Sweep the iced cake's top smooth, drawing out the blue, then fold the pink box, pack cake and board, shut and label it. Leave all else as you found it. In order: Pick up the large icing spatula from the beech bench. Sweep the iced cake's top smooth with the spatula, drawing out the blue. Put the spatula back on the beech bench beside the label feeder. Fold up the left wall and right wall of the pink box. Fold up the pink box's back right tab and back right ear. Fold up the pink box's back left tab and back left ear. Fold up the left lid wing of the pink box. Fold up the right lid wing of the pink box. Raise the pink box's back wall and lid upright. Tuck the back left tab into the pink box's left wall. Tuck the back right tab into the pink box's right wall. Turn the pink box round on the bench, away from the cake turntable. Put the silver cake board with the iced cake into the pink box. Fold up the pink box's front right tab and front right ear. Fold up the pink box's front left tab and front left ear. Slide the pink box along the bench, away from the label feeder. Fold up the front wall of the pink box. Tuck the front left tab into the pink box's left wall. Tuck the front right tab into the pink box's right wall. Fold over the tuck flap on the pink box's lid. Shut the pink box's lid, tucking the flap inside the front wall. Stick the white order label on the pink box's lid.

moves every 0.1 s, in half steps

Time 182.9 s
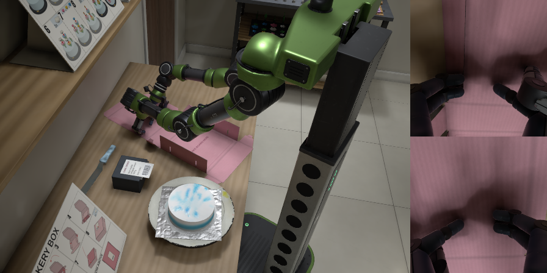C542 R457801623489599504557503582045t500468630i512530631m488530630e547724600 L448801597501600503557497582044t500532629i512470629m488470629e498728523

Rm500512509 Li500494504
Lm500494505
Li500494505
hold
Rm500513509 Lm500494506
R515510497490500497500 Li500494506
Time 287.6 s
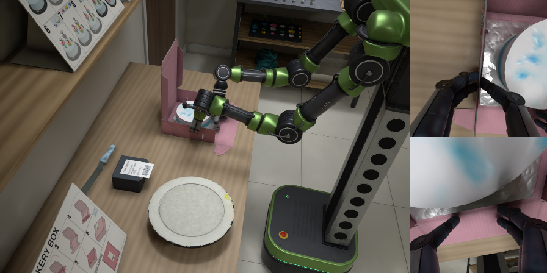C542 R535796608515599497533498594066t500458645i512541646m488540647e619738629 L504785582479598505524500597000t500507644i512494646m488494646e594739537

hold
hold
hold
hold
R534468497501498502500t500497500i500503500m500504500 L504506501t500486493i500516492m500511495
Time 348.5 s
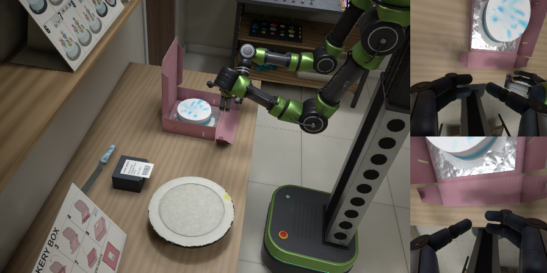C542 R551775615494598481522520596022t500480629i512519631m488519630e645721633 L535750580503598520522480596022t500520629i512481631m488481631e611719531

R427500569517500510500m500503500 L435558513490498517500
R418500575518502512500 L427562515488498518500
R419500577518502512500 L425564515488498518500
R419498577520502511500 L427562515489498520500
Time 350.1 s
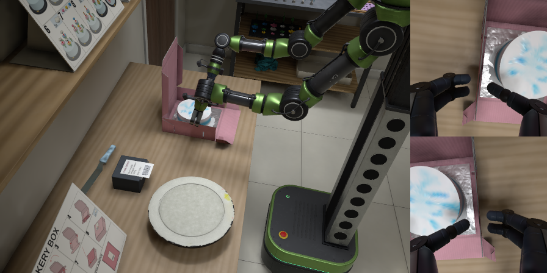C542 R518776646480598504522500598026t500477629i512521631m488521631e617709642 L504776585480598505522500598026t500522629i512479631m488479631e594711538

R501522498 L502522499
R503544497t500504500i500496500m500496500 L504544499t500496500i500505500m500505500
R505558497i500495500m500495500 L506560498t500495500
R503558497t500504500i500495500m500495500 L503558497i500505500m500506500
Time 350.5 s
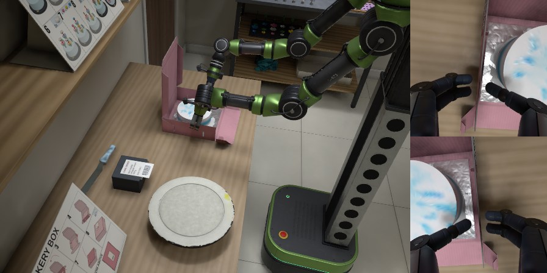C542 R518783646480598504522500598020t500481629i512518631m488518631e616709642 L504783585480598505521500598019t500519629i512483631m488482631e593711538

R501540498t500504500i500495500m500495500 L503540497t500495500i500505499m500506499
R502520499t500504500i500495500m500495500 Lt500495500i500505499m500506499
Rt500504500i500495500m500495500 L504506499t500495500i500505500m500505500
Rt500504500i500495500m500495500 Lt500495500i500505500m500505500
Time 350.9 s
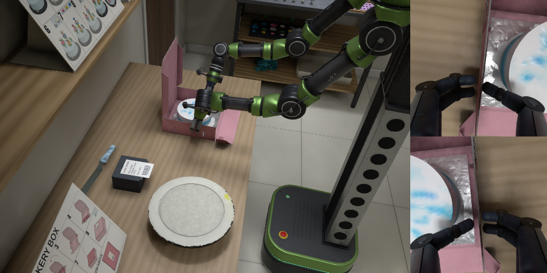C542 R518787646480598504522500598010t500485629i512512631m488512631e614708642 L504787585480598505522500598008t500513629i512488630m488489631e592710539

Rt500504500i500495500m500495500 Lt500495500i500505500m500505500
Rt500504500i500495500m500495500 Lt500495500i500505500m500505500
Rt500504501i500495500m500495500 Lt500501500i500505500m500505500
Rt500504501i500500499m500500499 Lt500499499i500499500m500501500
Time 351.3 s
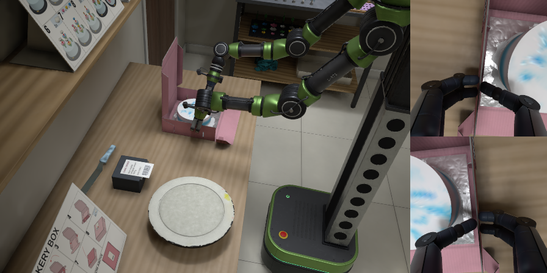C542 R518787646480598504522500598001t500489629i512508631m488507631e614708642 L505787585480598505522500598000t500510630i512493631m488493631e592710539

R501498498t500505501i500501500m500501500 Lt500495496i500502498m500503497
Rt500501499i500499499m500499499 Lt500489493i500506496m500506495
R506498498t500504496i500494497m500494497 L506498498t500486490i500509494m500509493
R512496497t500508493i500489495m500490495 L510496497t500488492m500509495
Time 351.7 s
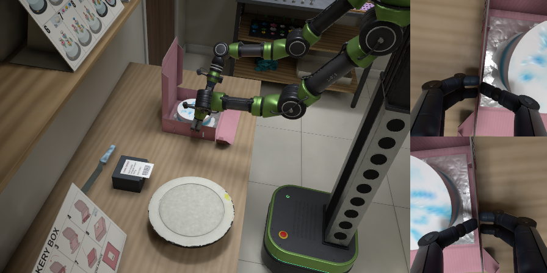C542 R518787646480598504522500598000t500492629i512507630m488507630e615708642 L505787585480598505522500598000t500508628i512494629m488494629e592710539

R522496496t500512490i500488493m500488493 L522494496i500508495m500510495
R531494494t500512491i500490494m500490494 L531494494
R543494491m500490495 L544494493
R553494488i500490494 L551496491i500509495
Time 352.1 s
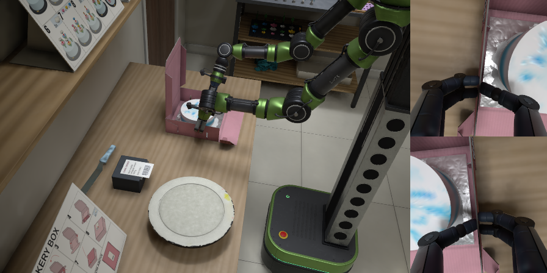C542 R523787645480598505522500598000t500492628i512506630m488506630e620711641 L510787584480598505522500598000t500508628i512494629m488494630e597713537

R561496486 L559496489
R563496488 L563496488
R567498487 L567496489
R567498487 L567496489
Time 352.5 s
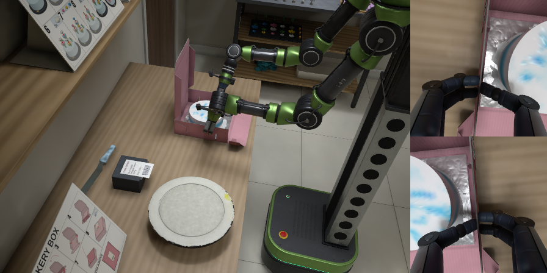C542 R534787643480598505522500598000t500492628i512506630m488506630e631717638 L520787582480598505522500598000t500508628i512494629m488494630e607718534

R565498487 L565498489
R561496488 L561498488500500500500
R553496488 L553498490
R543498491 L544498493
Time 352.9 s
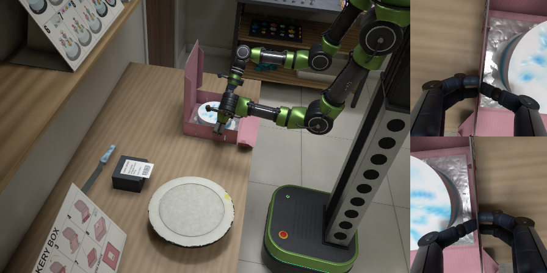C542 R543787641480598505522500598000t500492628i512506630m488506630e641720636 L530787580480598504522500598000t500508628i512494629m488494630e617721531

R533498493 L533498493
R523498494t500509495i500492496m500492496 L524500496
R514498496t500503499i500497499m500497499
Rt500499500i500501500m500501500
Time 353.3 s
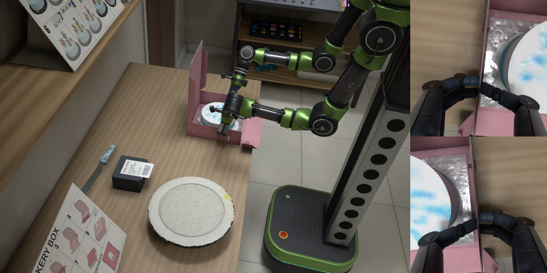C542 R547787641480598505522500598000t500492629i512506631m488506631e645721635 L533787580480598504522500598000t500508628i512494629m488494630e621722530

Rt500498500i500502500m500502500
Rt500497499i500503499m500503499
Rt500496499i500504499m500504499
Rt500488500i500513500m500513500
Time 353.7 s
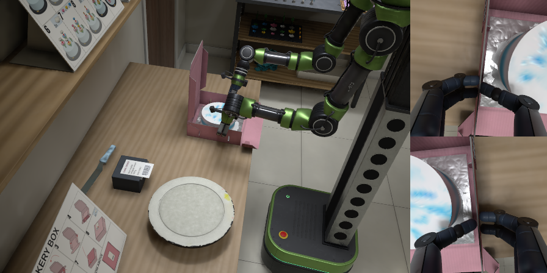C542 R547787640480598504522500598005t500488628i512510630m488510630e646721635 L533787580480598504522500598000t500508628i512494629m488494630e621722530

Rt500487501i500515501m500515501
Rt500489501 Lt500489493i500509493
Ri500506500
hold
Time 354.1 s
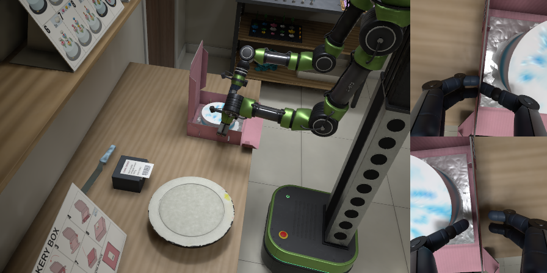C542 R547787640480598504522500598031t500476629i512523631m488523631e646722635 L533787580480598504522500598000t500508628i512494629m488494630e621722530

hold
hold
hold
hold
hold
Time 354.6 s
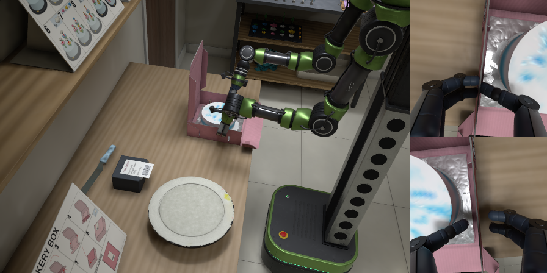C542 R547787641480598504522500598031t500475629i512523631m488524631e646722635 L533787580480598504522500598000t500508628i512494629m488494630e621722530

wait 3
L502496499
L504494499
R504498499
hold
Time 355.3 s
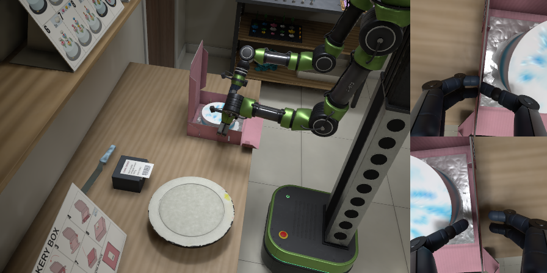C542 R547787641480598504522500598031t500475629i512523631m488524631e646722635 L533787580480598504522500598000t500508628i512494629m488494630e622722530

hold
L502496499
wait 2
R502462499 L502498499
R504430499502498501500 L502500499
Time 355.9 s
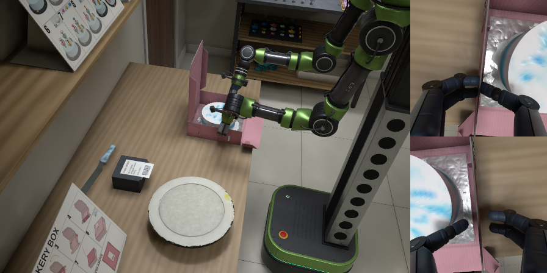C542 R547786640480598504522500598031t500475629i512523631m488524631e646722635 L533787580480598504522500598000t500508628i512494629m488494630e622722530

R520426497508492506500
R539446492513484509500
R555466490518478514500
R561474488523472519500
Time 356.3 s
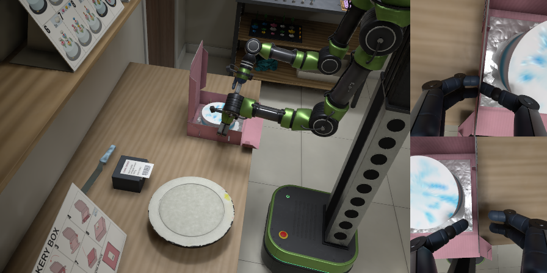C542 R552776640475596509515495599031t500475629i512523631m488524631e653723633 L533787580480598504522500598000t500508628i512494629m488494630e622722530

R562476486526468520500
R562478486528466522500
R562482484528466520500 Lt500490494i500510493
R561486482528466522500
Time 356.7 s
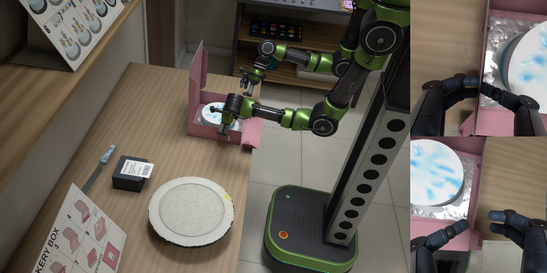C542 R562772638461590517497480598031t500475629i512523631m488524631e668724630 L533787580480598504522500598000t500508628i512494629m488494630e621722530

R563490482528466522500
R563496480528468522500
R562500478528468522500
R562504476528466522500
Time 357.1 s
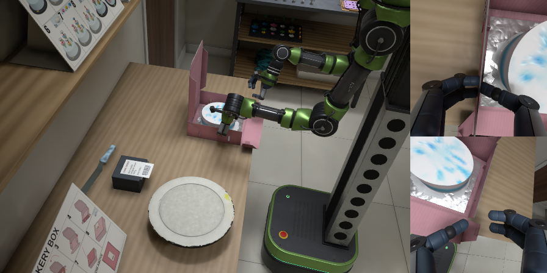C542 R571771634446581522483463591031t500475629i512523631m488524631e684722628 L533787580480598504522500598000t500508628i512494629m488494630e621722530

R562508476528466522500
R561510474526466520500
R561512474526466522500
R559512474528466522500
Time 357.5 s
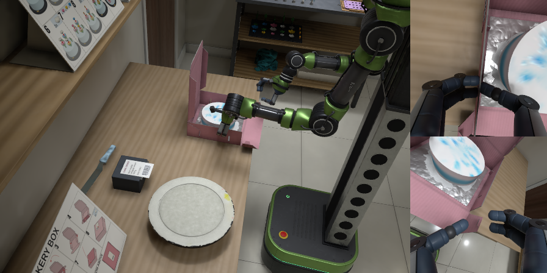C542 R581772630432570522471447580031t500475629i512523631m488524631e700718629 L533787580480598504522500598000t500508628i512494629m488494630e621722530

R559514472528466522500
R557516471528466522500
R554520468526466522500
R547526465526466522500
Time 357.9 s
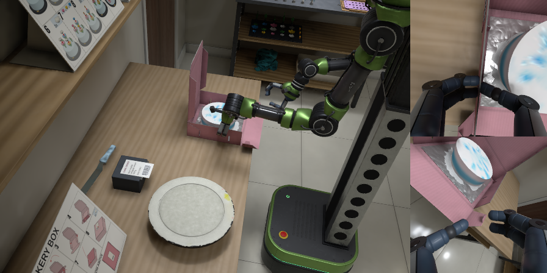C542 R590775625420557518465431563031t500475629i512523631m488524631e712712635 L533787580480598504522500598000t500508628i512494629m488494630e621722530

R539532461526468522500
R531538459528468522500
R520540458528466522500
R512542458528466522500
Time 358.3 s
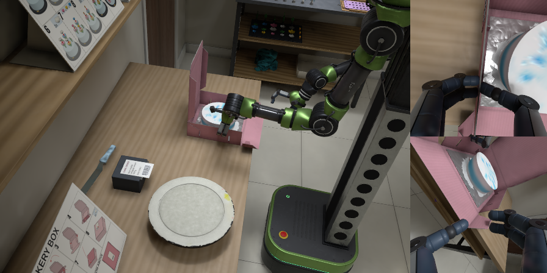C542 R595781619411544511464418544031t500475629i512523631m488524631e714709647 L533787580480598504522500598000t500508628i512494629m488494630e621722530

R505544457526466522500
R502548458526466522500
R498550461528466522500
R495552466528466520500
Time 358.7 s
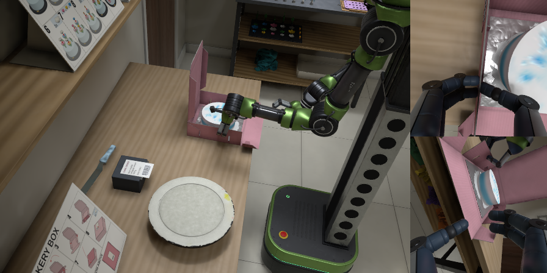C542 R595788612405532499469408523031t500475629i512523631m488524631e707711654 L533787580480598504522500598000t500508628i512494629m488494630e621722530

R493554473525470518500
R490556478521474515500
R488558485515482511500
R487554489
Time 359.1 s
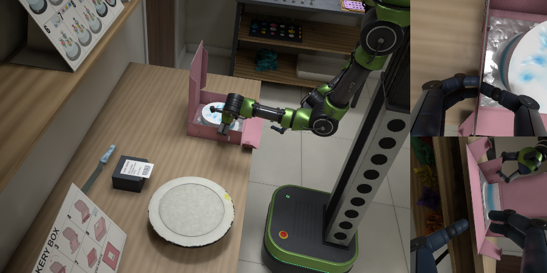C542 R593798608404523487476403506031t500475629i512523631m488524631e701715652 L533787580480598504522500598000t500508628i512494629m488494630e621722530

R492538494
R497520497
hold
hold
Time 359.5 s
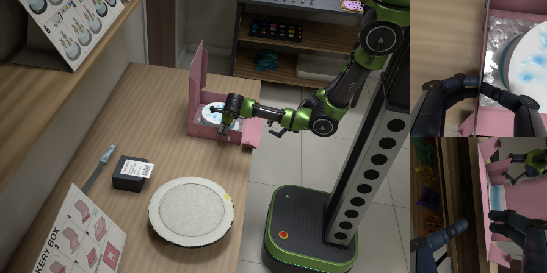C542 R592802607404523486477403505031t500475629i512523631m488524631e697716649 L533787580480598504522500598000t500508628i512494629m488494630e621722530

hold
R476500504
R451500511t500504500i500496500m500495500
R437500512t500505500i500495500
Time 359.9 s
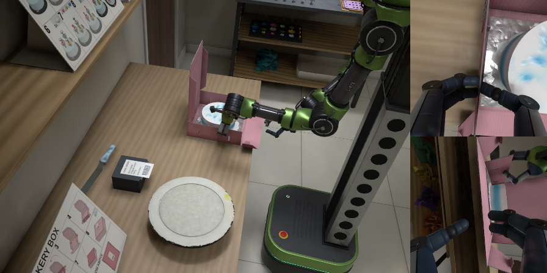C542 R587803608404523486476403505028t500477629i512522631m488522631e697717646 L533787580480598504522500598000t500508628i512494629m488494630e621722530

R441498513t500505500i500495500m500495500
R455498510t500505500i500495500m500494500
R467498509t500505500i500495500m500495500
R481498505t500505500i500495500m500495500
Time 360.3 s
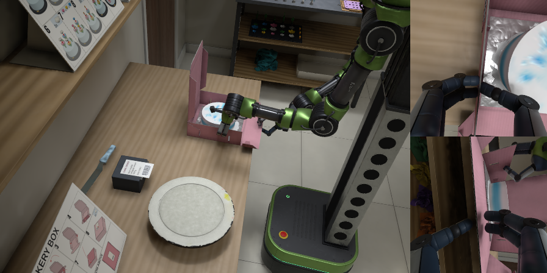C542 R579803610404523486477403505016t500483629i512516631m488516631e694719640 L533787580480598504522500598000t500508628i512494629m488494630e621722530

R490498503t500505500i500495500m500494500 Li500511492m500509495
Rt500505500i500495500m500494500
Rt500505500i500495500m500494500
Rt500505500i500495500m500494500
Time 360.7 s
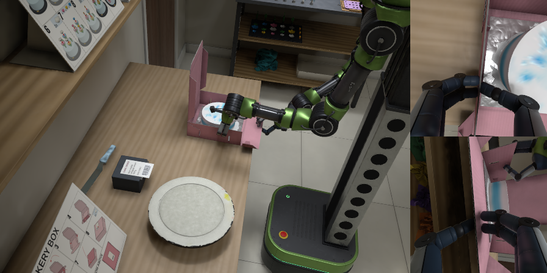C542 R578802610404523486476403505005t500489629i512511631m488510631e693720639 L533787580480598504522500598000t500508628i512494629m488494630e621722530

Rt500505500i500495500m500499499
Rt500505500i500495500m500500499
Rt500502499i500499499m500497498
R500496500499500496500t500506495i500495496m500492496
